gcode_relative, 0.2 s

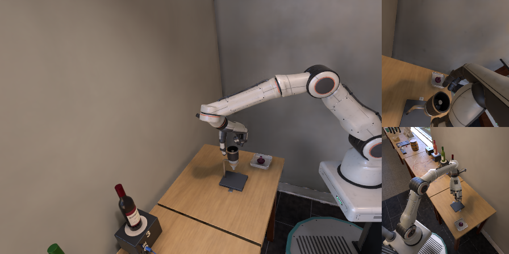R 608 -122 247, 1 0 -100, -73 -68 -1, 91, tips 21 10 177, 34 122 178, 9 122 178, -14 57 94, -30 55 84. Base. Camera 616 761 880, 18 -86 -48, -98 -12 -16

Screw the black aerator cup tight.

G91 G1 X-3.4 Y0.6 Z22.0 A-3.3 B-2.9 C2.9 S90.1
